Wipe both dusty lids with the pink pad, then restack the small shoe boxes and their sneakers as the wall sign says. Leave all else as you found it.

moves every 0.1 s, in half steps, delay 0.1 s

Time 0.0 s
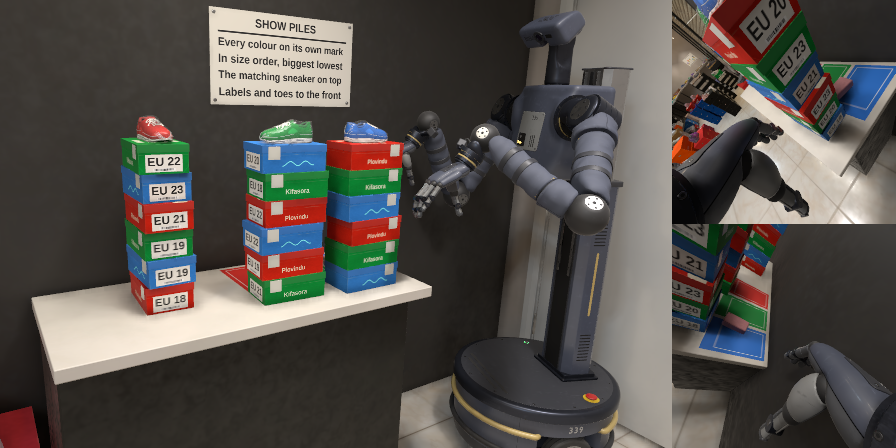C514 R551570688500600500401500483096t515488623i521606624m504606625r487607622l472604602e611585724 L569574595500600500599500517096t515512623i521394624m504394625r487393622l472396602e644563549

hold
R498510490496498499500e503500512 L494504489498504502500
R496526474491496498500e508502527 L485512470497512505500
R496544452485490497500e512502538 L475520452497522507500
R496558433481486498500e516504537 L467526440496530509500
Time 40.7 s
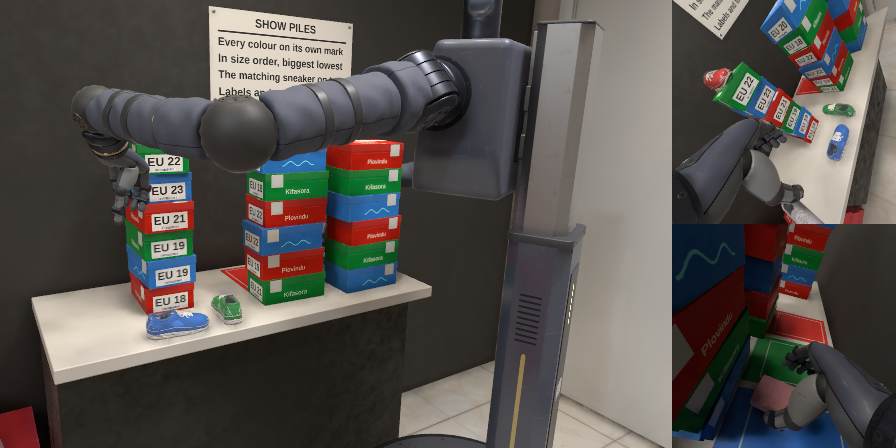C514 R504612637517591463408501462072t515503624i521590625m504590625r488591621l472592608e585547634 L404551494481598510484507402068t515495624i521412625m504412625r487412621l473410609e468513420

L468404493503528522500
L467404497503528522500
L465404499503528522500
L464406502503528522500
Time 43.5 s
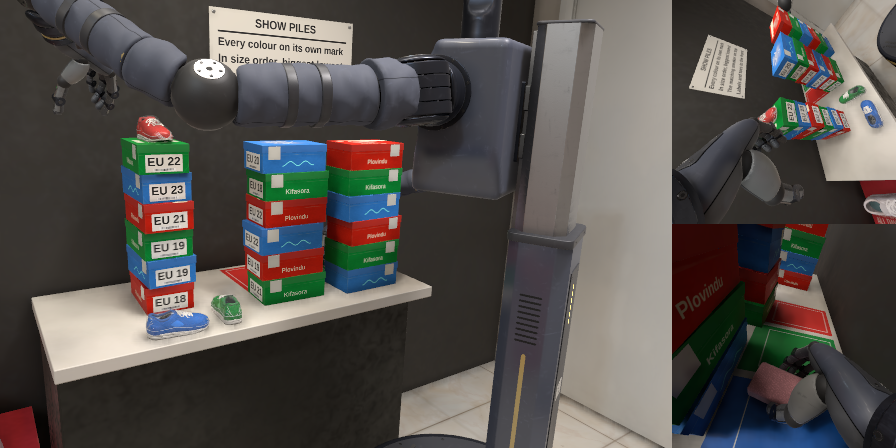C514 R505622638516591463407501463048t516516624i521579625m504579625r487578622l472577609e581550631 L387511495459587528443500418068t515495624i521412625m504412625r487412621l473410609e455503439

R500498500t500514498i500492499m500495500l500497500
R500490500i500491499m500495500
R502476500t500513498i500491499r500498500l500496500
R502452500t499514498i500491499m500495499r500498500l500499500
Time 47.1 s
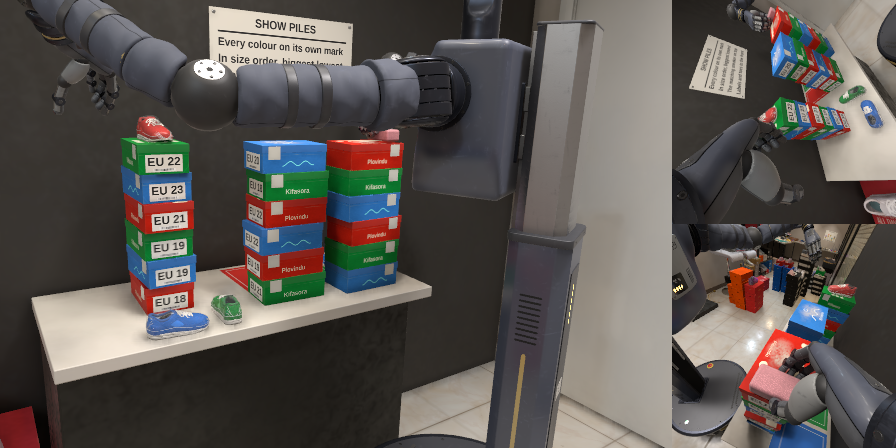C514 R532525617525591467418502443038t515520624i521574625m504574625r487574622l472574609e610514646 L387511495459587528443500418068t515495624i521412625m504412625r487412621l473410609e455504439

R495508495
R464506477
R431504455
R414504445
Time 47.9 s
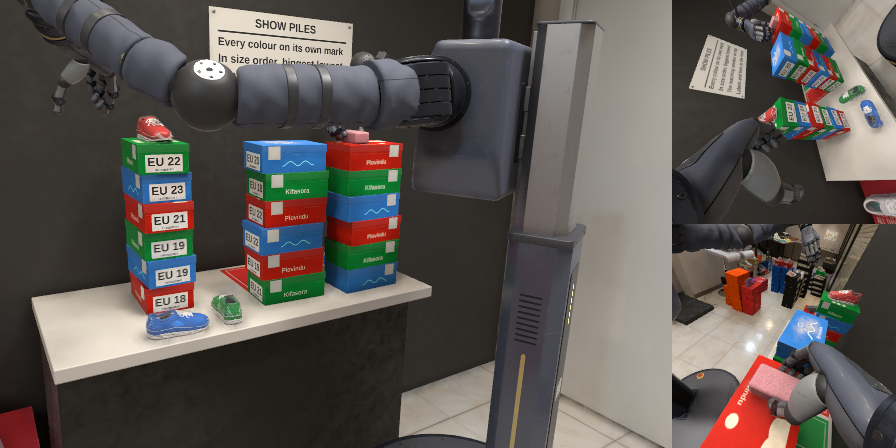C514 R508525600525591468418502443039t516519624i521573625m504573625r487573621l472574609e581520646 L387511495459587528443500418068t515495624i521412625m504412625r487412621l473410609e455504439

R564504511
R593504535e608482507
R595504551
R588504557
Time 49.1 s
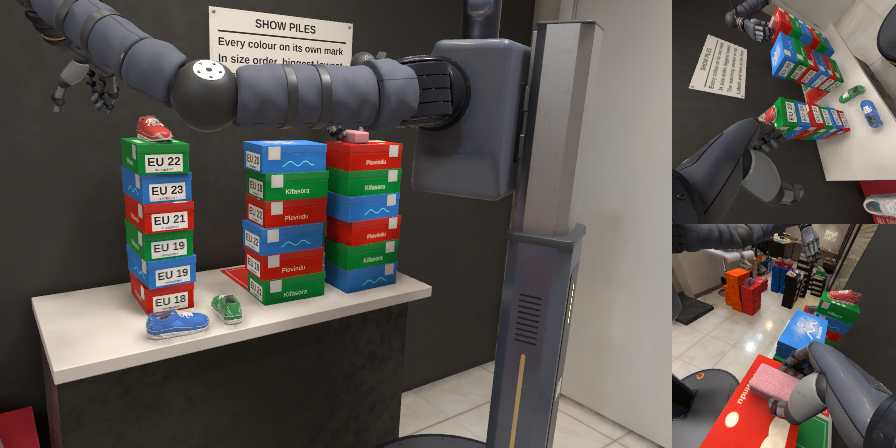C514 R508525600525591467418502443039t516520624i520574625m504573625r487573622l472574609e581521646 L387511495459587528443500418068t515495624i521412625m504412625r487412621l473410609e455504439

R564504511
R594504537
R595504551e609478501
R588504557e607470495
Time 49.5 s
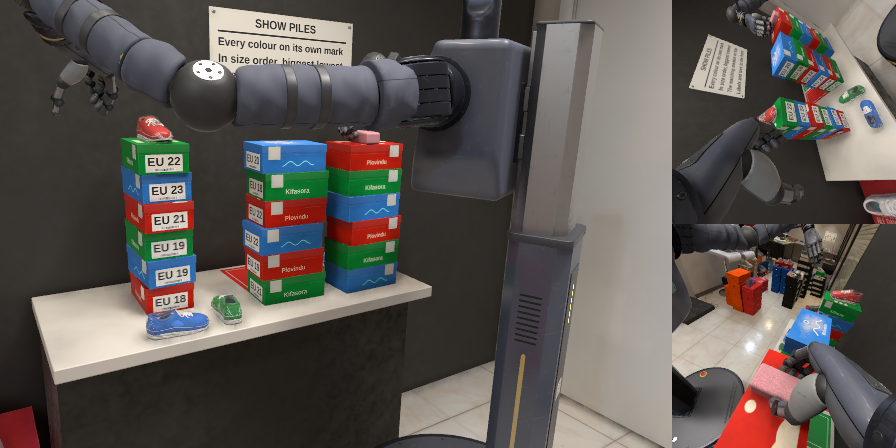C514 R523525606524591467418501443038t515521624i520574625m504574625r487573622l472574609e600518647 L388511495459587529443500418068t515495624i521412625m504412625r487412621l473410609e455504439

R579504553t499512498m501496499r501496499e598466489
R550504532
R519504512
hold
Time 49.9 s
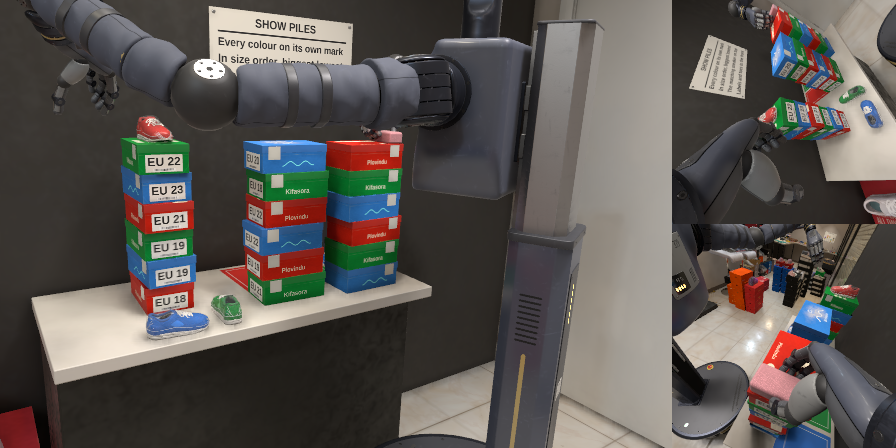C514 R534525613524591467418501443038t516521624i520574625m505574625r488573622l472574609e613513645 L388511495459587529443500418068t515495624i521412625m504412625r487412621l473410609e455503439

hold
R500494500500502500500
R498484498500504500500
R485478489500512500500
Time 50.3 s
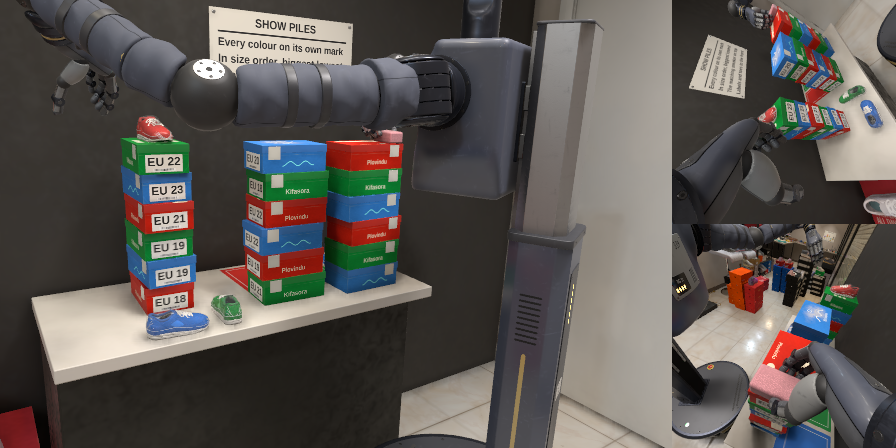C514 R533523613523591467416501445038t515520624i520574625m505574625r488573622l472574609e613513645 L387511495459587528443500418068t515495624i521412625m504412625r487412621l473410609e455504439

R470476476500522500500
R458478466500530500500
R451484461500536500500
R450490458500538500500
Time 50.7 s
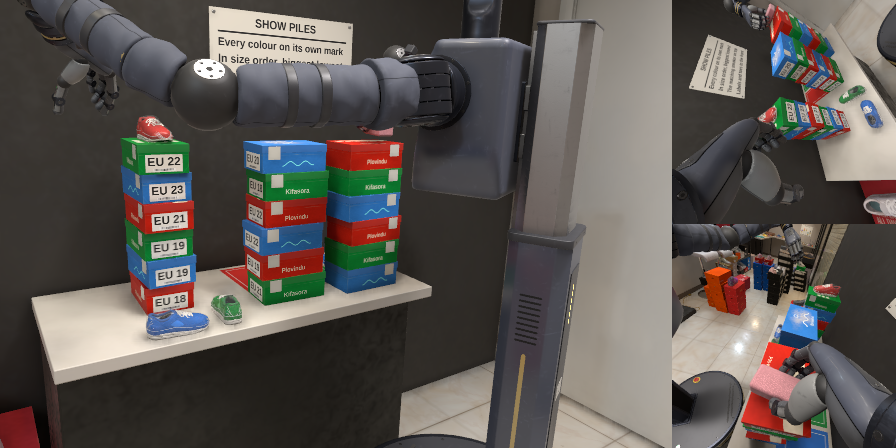C514 R525519607516591463407502463038t515520624i520574625m505574625r488573622l472574609e608513646 L387511495459587528443500418068t515495624i521412625m504412625r487412621l473410609e455503439

R450492458500538500500
R448492458500538500500
R446492456500538500500
R445494454500538502500
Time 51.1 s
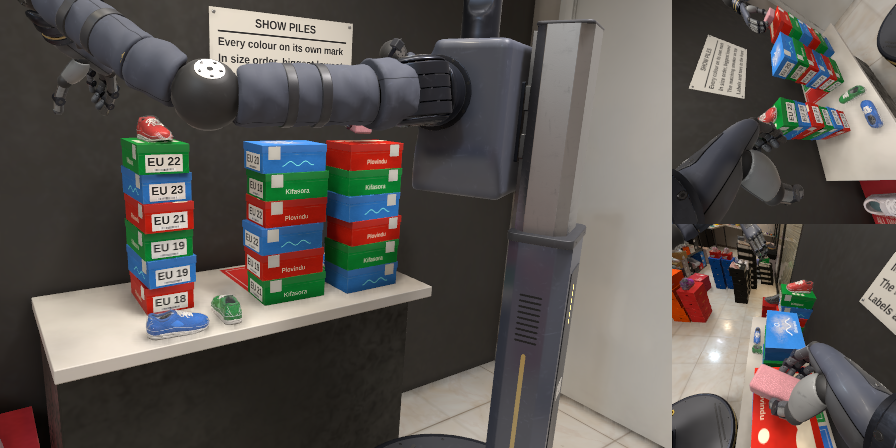C514 R513517597505591460400502492038t515520624i520574625m505574625r488573622l472574609e598513648 L387511495459587528443500418068t515495624i521412625m504412625r487412621l473410609e455503439

R443496453500538502500
R438496450500538500500
R432494449498538500500
R421494447498538500500
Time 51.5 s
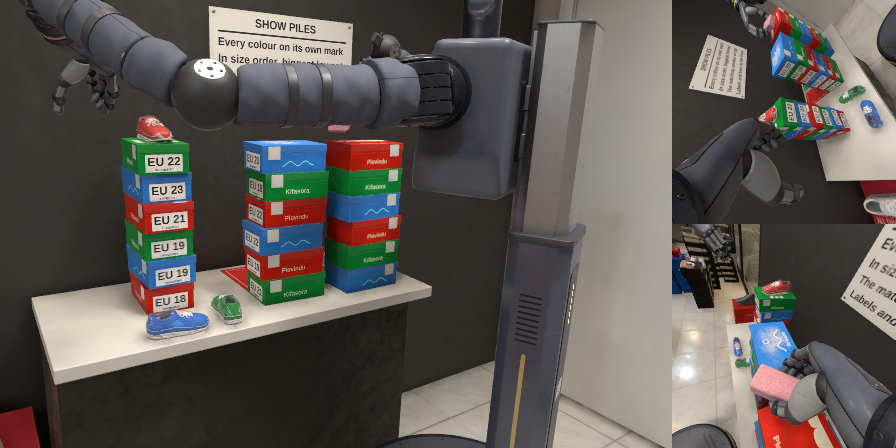C514 R498516586493591460402502520038t515520624i520574625m505574625r488573622l472574609e579513647 L387511495459587528443500418068t515495624i521412625m504412625r487412621l473410609e455503439

R417496448500538500500
R422498453500538500500e392474466
R433498463500540502500
R443498471500540502500t501513498i501494499m500497499r500497499
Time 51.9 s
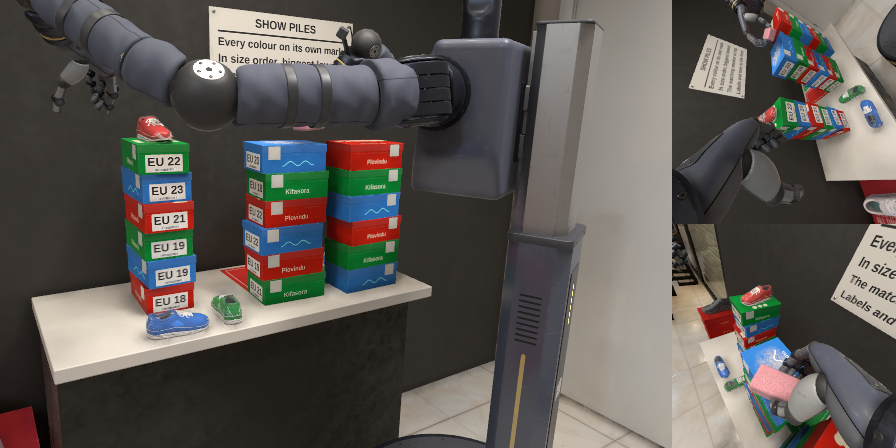C514 R481516576482591464412502548038t515520624i520574625m505574625r488573622l472574609e555508640 L387511495459587528443500418068t515495624i521412625m504412625r487412621l473410609e455504439

R448500476500538500500
R453502479500538500500
R455504479500538500500
R457508479500536500500e446478458
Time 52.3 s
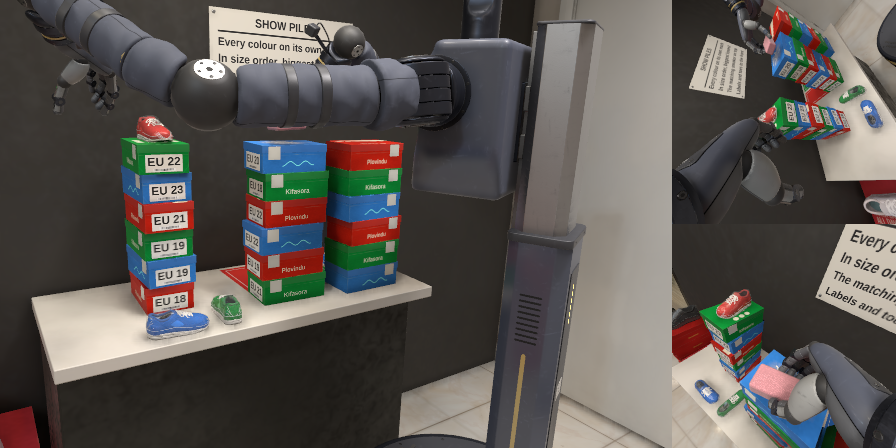C514 R469516571472591470430502571038t516521624i521574625m505574625r488573621l472574609e540504630 L387511495459587528443500418068t515495624i521412625m504412625r487412621l473410609e455504439

R459512482500534502500e455462463
R471516488500528502500e472458473 Le498498500
R482518494500518500500e484468483
R491512498500508500500e492482490
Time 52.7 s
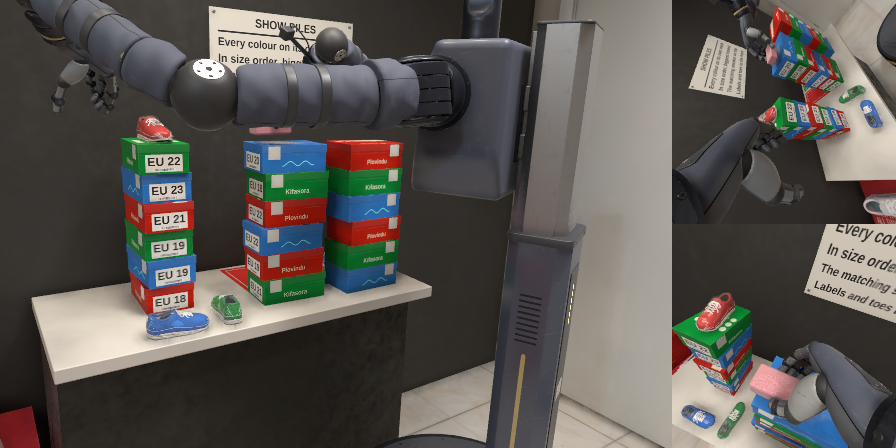C514 R462520568467591477446502584038t516521624i521574625m505574625r488573621l472574609e533497624 L387511495459587528443500418068t515495624i521412625m504412625r487412621l473410609e455503439

hold
R502500500500500500500
hold
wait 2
R500512500
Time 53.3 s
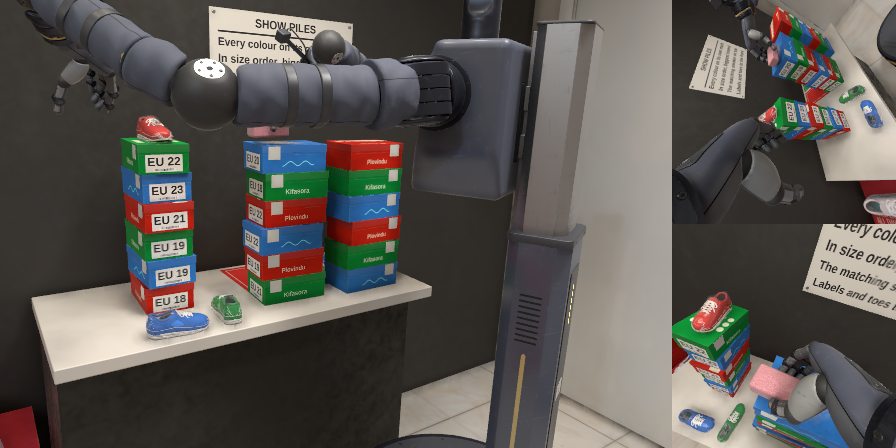C514 R462520568466591478447501585038t516521624i521574625m505574625r488573621l472574609e533496624 L387511495459587528443500418068t515495624i521412625m504412625r487412621l473410609e455503439

R500522498
R500522500
R500516500
R500512500
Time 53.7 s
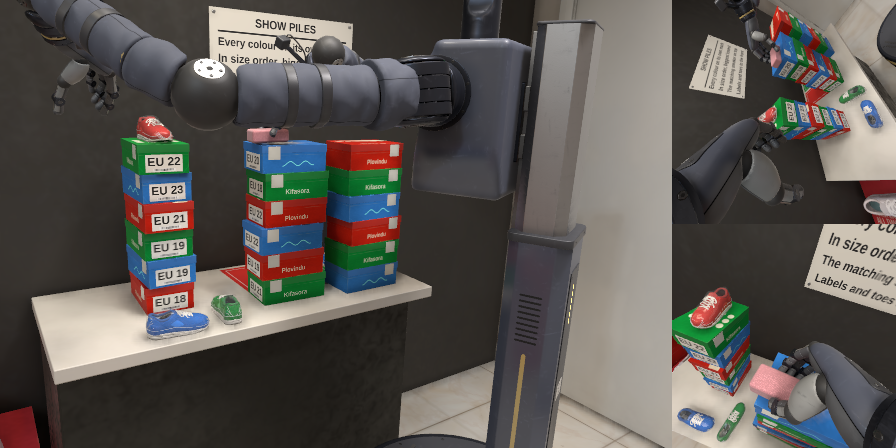C514 R461524568466591478447501585038t516521624i521574625m505574625r488573621l472574609e533498624 L387511495459587528443500418068t515495624i521412625m504412625r487412621l473410609e455503439

R507508503
R530506518t499512497r500498500
R557504535
R571504544e557492547
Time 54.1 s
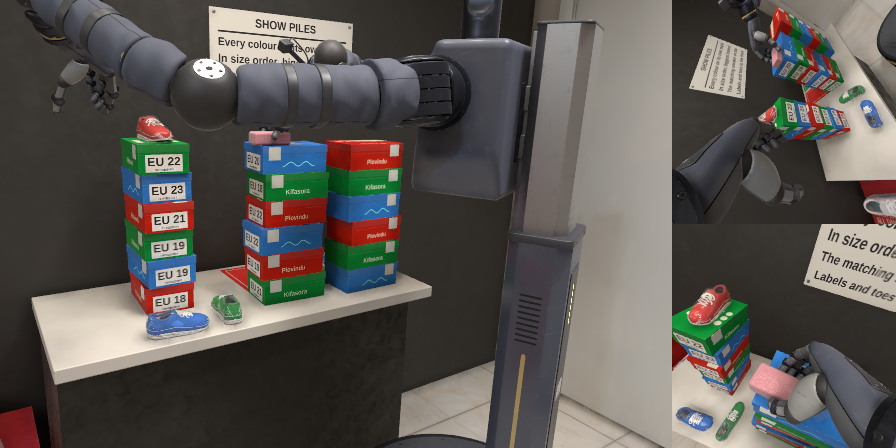C514 R466525570466591477447501585038t517521624i522574625m505574625r488573622l472574609e537500629 L387511494459587529443500418068t515495624i521412625m504412625r487412621l473410609e455503439

R574504548e569478553
R573504546e572480548
R563504546t497512498
R518504566
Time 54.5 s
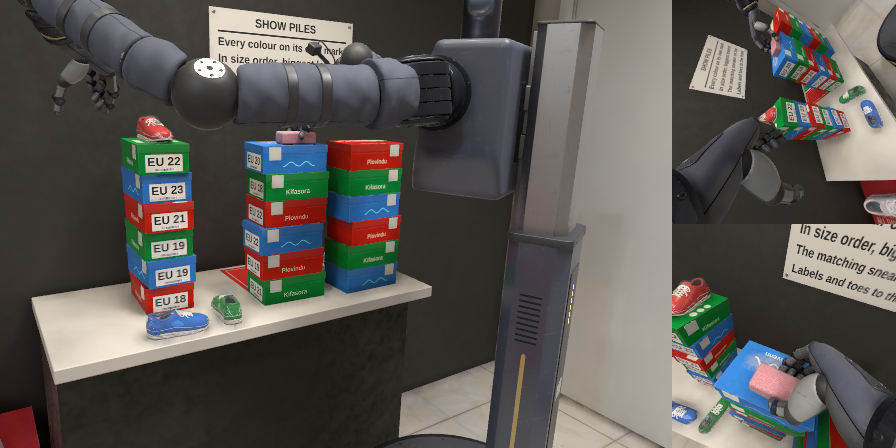C514 R481525580465591478447501585038t517521624i522574625m505574625r488573622l472574609e552496639 L387511495459587529443500418068t515495624i521412625m504412625r487412621l473410609e455504439

R469504576
R441504539
R430504488
R426504461e430492460
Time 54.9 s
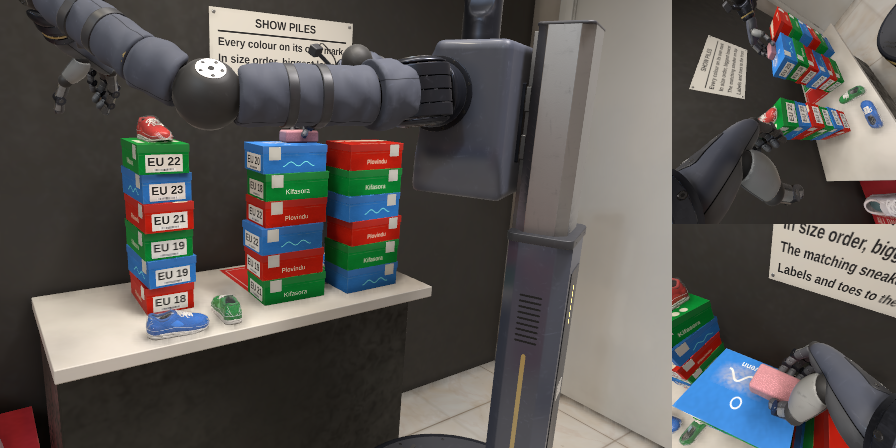C514 R474525590466591477447502585038t515520624i521573625m505574625r487573622l472574609e552498639 L388511495459587528443500418068t515495624i521412625m504412625r487412621l473410609e455503439

R427504454e434492459
R429504456e435496455
R437504454e439494452
R480504437
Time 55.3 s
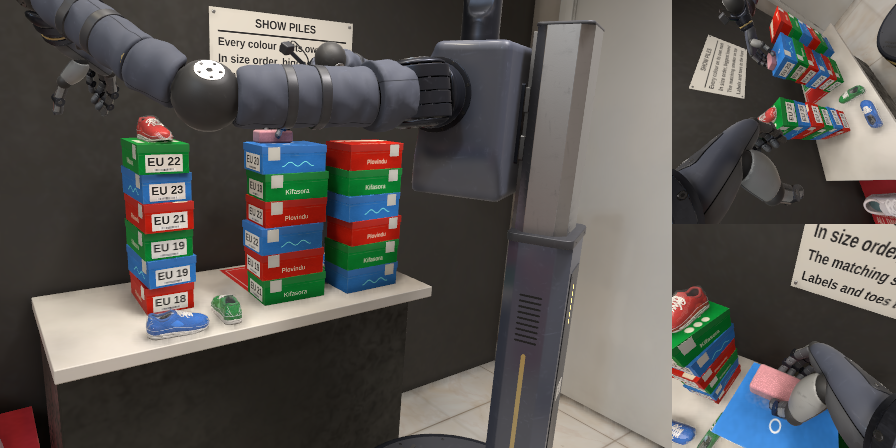C514 R459525580466591477447502585038t515520624i521573625m505574625r487573622l472574609e538496629 L387511495459587528443500418068t515495624i521412625m504412625r487412621l473410609e455503439

R529504426t501513498r500497499
R558504465
R570504514
R574506541
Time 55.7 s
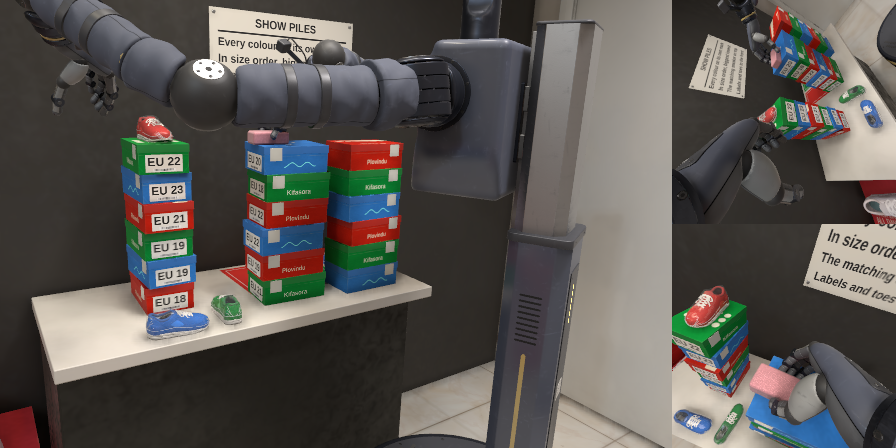C514 R465525571466591478447501585038t516521624i522574625m505574625r487573622l472574609e538496629 L387511494459587529443501418068t515495624i521412625m504412625r487412621l473410609e455503439

R574504548e563502548
R573504544
R563504544
R519504561
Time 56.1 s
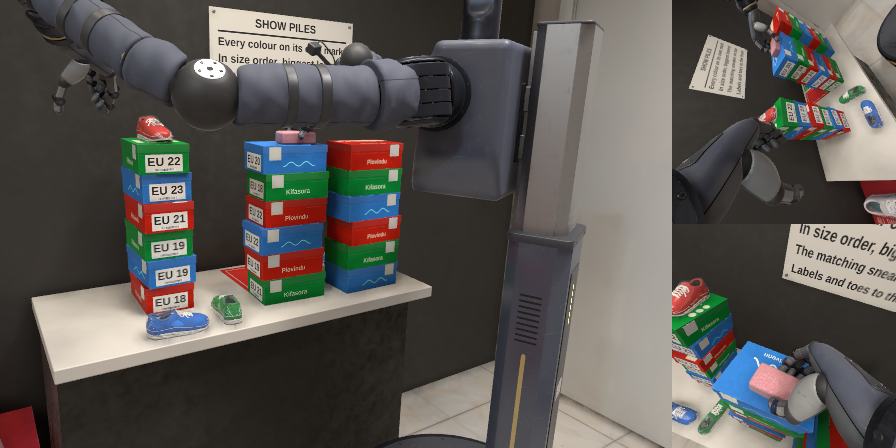C514 R481525580465591477447501585038t517521624i522574625m505574625r487573621l472574609e552497639 L387511495459587529443500418068t515495624i521412625m504412625r487412621l473410609e455504439

R472504571
R444504536
R432504486e449494474
R426504459e433492463
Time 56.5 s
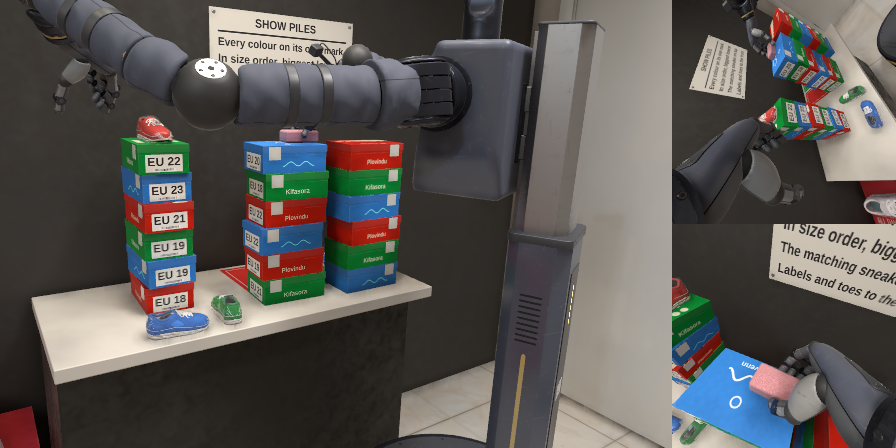C514 R475525590466591477447502585038t516521624i521574625m505574625r487573621l472574609e552498639 L388511495459587528443500418068t515495624i521412625m504412625r487412621l473410609e455504439

R427504454e432496457
R429504456e432496451
R434504461e441496453
R458504476
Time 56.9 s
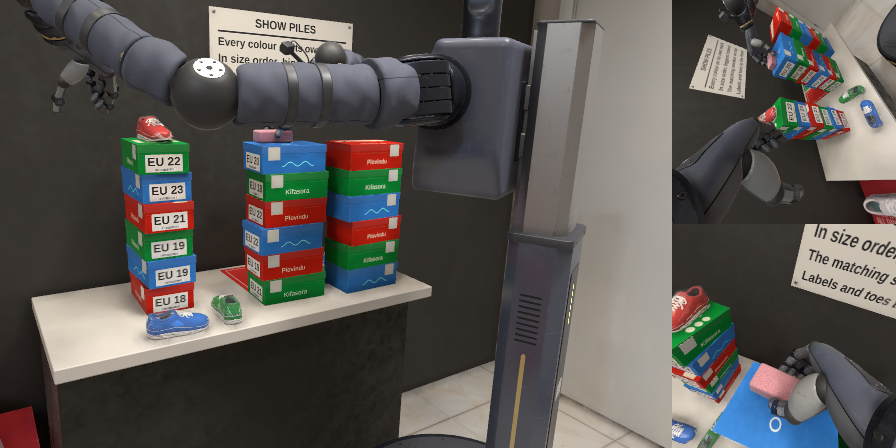C514 R459525580466591477447502585038t516521624i521574625m505574625r487573621l472574609e538497629 L388511495459587529443500418068t515495624i521412625m504412625r487412621l473410609e455504439

R484504491
hold
hold
R500494500t498512497i499493499
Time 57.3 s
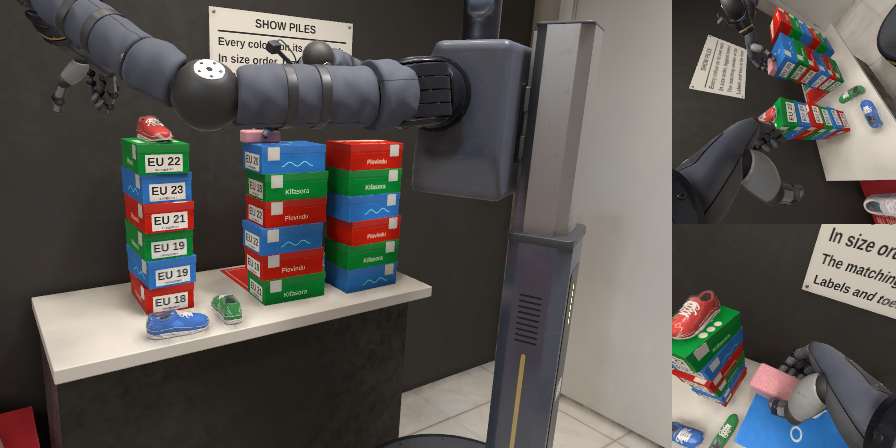C514 R456525578466591478447501585038t516521624i521574625m505574625r487573621l472574609e537497628 L388511495459587528443500418068t515495624i521412625m504412625r487412621l473410609e455504439

R502480498500498500500
R516458497500490500500
R533442499500480500500
R542442507500470500500
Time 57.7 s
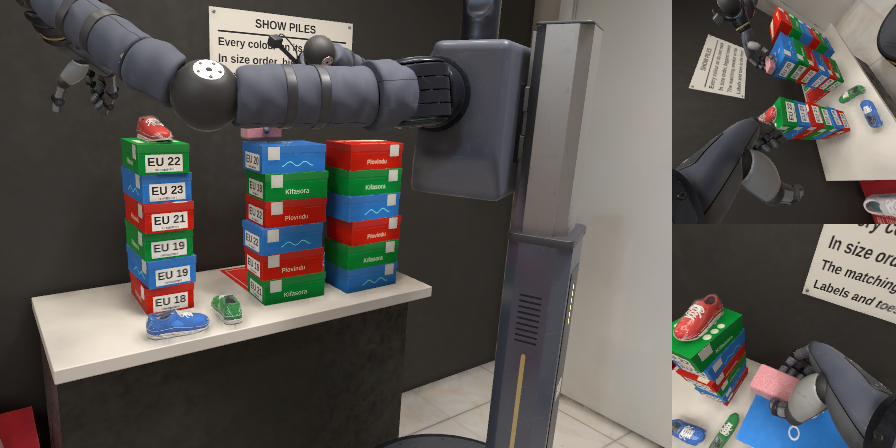C514 R458519577468591476443502582038t515520624i521573625m504574625r487573621l472574609e539493630 L387511495459587529443500418068t515495624i521412625m504412625r487412621l473410609e455504439

R545452519500466500500
R537470541500466500500e569498546
R528488564500466500500t500513498i500494499
R518506584500468500500
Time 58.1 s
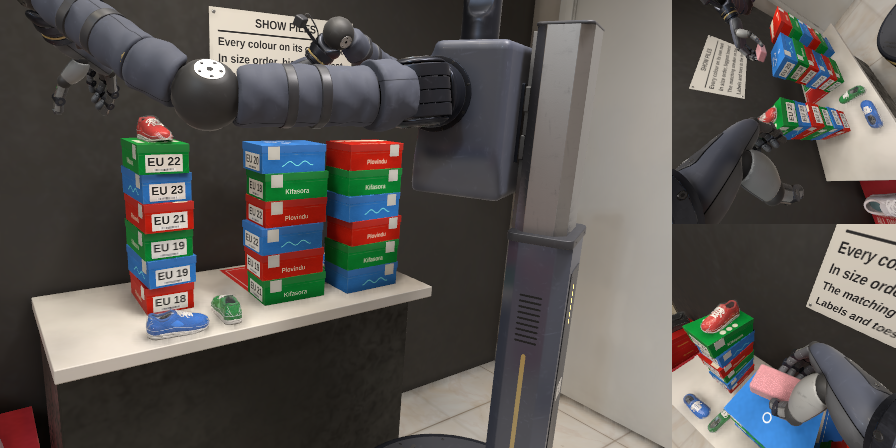C514 R467510584474591469424501565038t515520624i521573625m504574625r487573621l472574609e554493639 L387511495459587529443500418068t515495624i521412625m504412625r487412621l473410609e455503439

R509520598500470500500
R504528604500472500500
R503532602500474500500
R505536597500474500500
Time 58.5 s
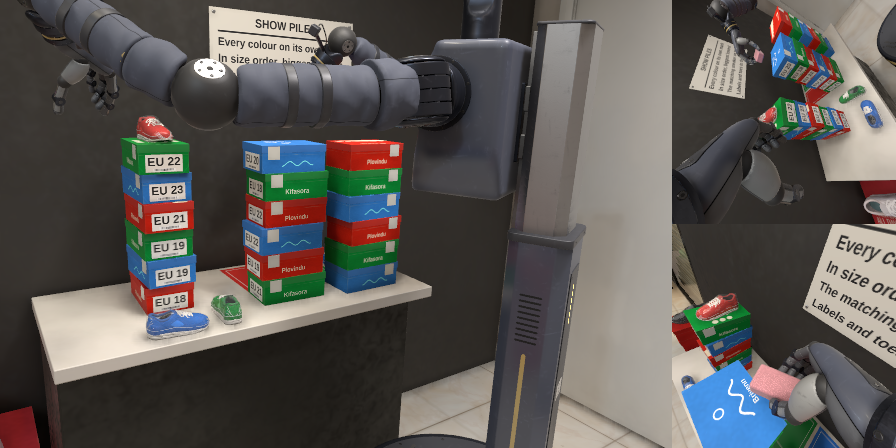C514 R469515605482591463411501546038t515521624i521574625m504574625r487573621l472574609e569501646 L387511495459587529443500418068t515495624i521412625m504412625r487412621l473410609e455503439

R508538592500474500500
R512538585500472500500
R517538578500470500500t501513498
R523536567502468502500
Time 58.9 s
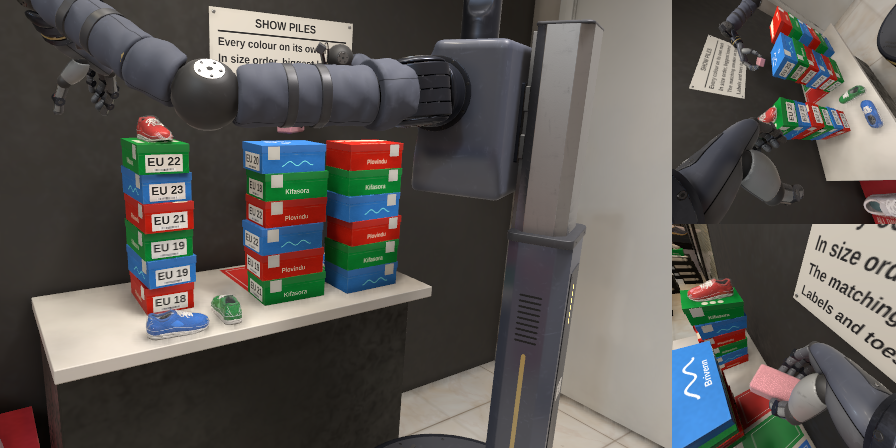C514 R472523625491591460404502527038t515521624i521574625m504574625r487573621l472574609e575507647 L387511495459587529443500418068t515495624i521412625m504412625r487412621l473410609e455503439

R530534553502466502500
R537532537502464500500e513510501
R540530524500464500500e511506502
R544534513500464500500
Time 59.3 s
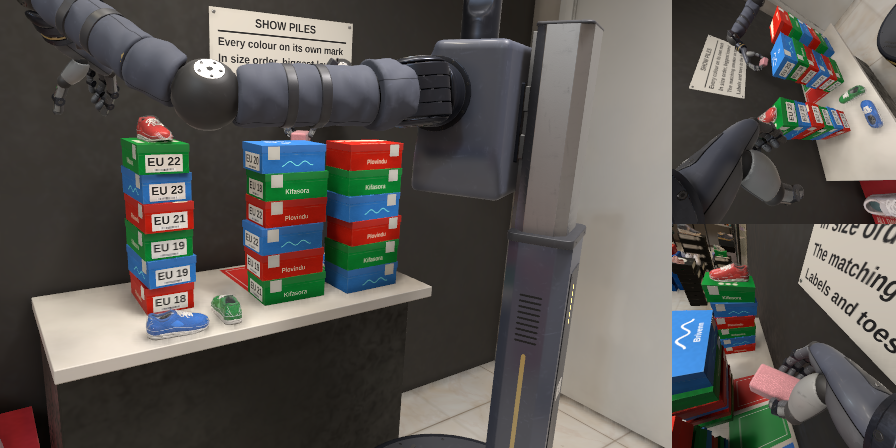C514 R480531636502591459400501497038t516521624i521574625m504574625r487573621l472574609e578510647 L387511495459587528443500418068t515495624i521412625m504412625r487412621l473410609e455503439

R548542504500462500500
R549556498502462500500
R549570491502464500500
R545582488500470500500
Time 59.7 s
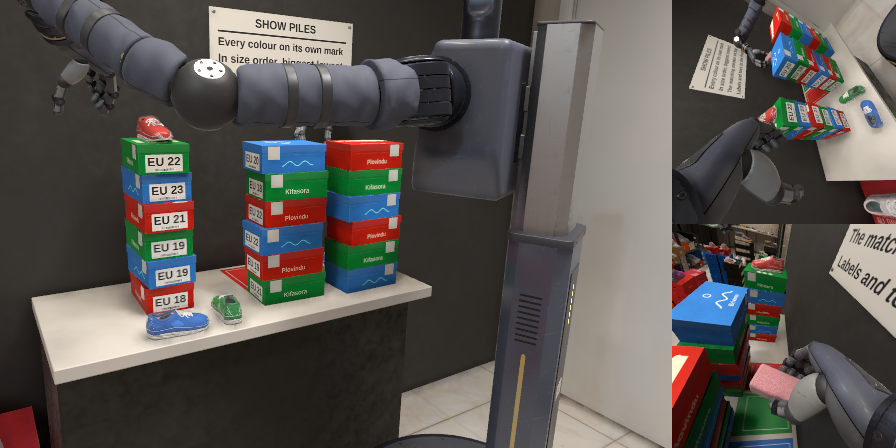C514 R490542636512592462404501472038t516521624i521574625m504574625r487573621l472574609e582516647 L387511495459587529443500418068t515495624i521412625m504412625r487412621l473410609e455503439

R540590487500474500500
R532598489500478498500
R527600490500482498500e507532492
R520602490500486500500e504530491
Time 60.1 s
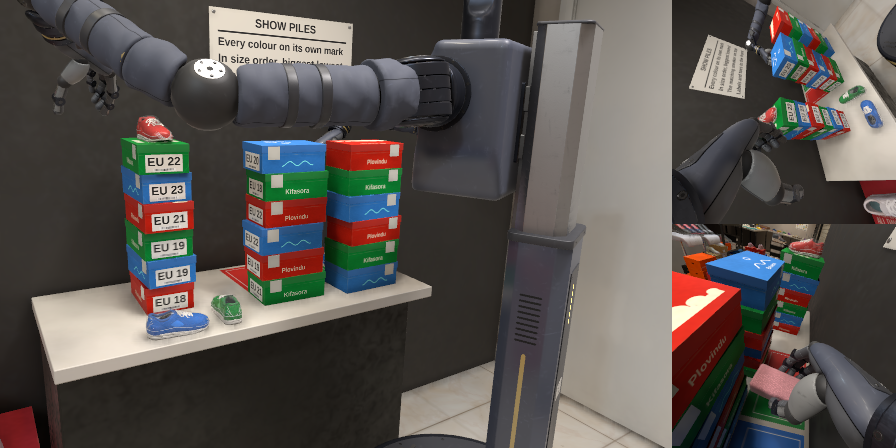C514 R498563634520591464411502455038t516521624i521574625m504574625r487573621l472574609e586524645 L387511495459587529443500418068t515495624i521412625m504412625r487412621l473410609e455504439

R517602492500490500500
R515602493500492500500
R511604496500492500500
R507604496500494500500
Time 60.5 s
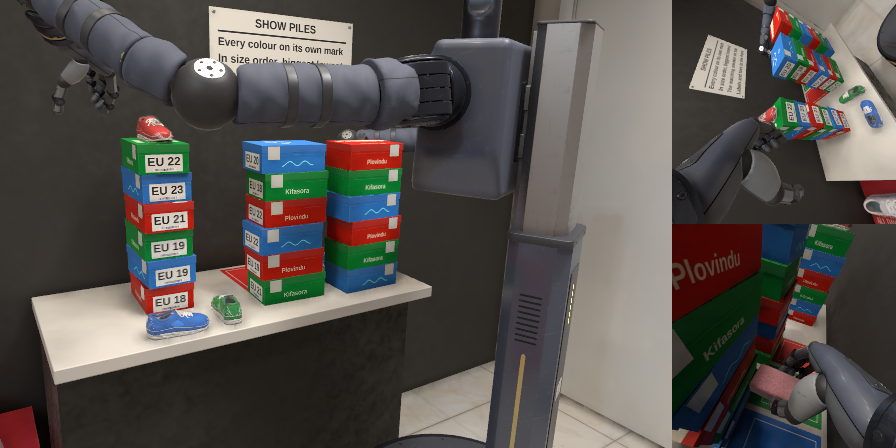C514 R502585632523591466415502448038t516521624i521574625m504574625r487573621l472574609e584532642 L387511495459587528443500418068t515495624i521412625m504412625r487412621l473410609e455503439

R505604497
R503602497502498500500e477536480
R503598497e471534478
R502578500e475530477
